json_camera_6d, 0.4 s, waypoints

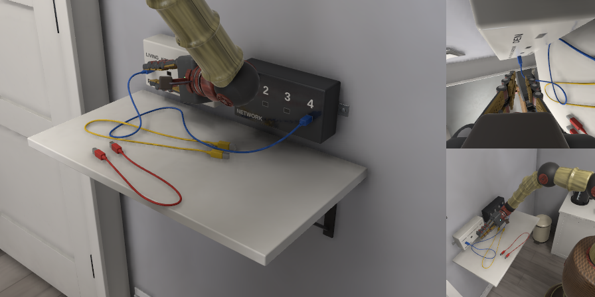R -143 -160 1240, -60 -16 78, 6 97 24, 23. Camera 582, 0 -88 -48
{"arm": {"position": [-0.143, -0.160, 1.240], "rotation": [0.795, -0.193, 0.575, 0.061, 0.969, 0.241], "gripper": 0.023}}

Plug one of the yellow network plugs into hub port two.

{"arm": {"position": [-0.109, -0.143, 1.221], "rotation": [0.870, 0.005, 0.493, 0.106, 0.975, -0.196], "gripper": 0.023}}
